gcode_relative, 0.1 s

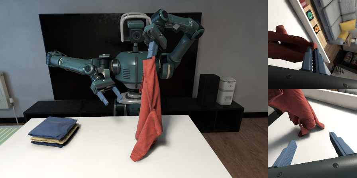R 458 -127 1061, 58 57 -57, 70 -71 1, 79. L 551 40 1278, 66 -25 -71, 45 -62 64, 4. Base. Camera 1196 -48 1373, -94 3 -33, 3 100 -1

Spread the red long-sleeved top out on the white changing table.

T2 G91 G1 X0.0 Y0.0 Z0.0 A0.0 B0.0 C0.0 S0.0
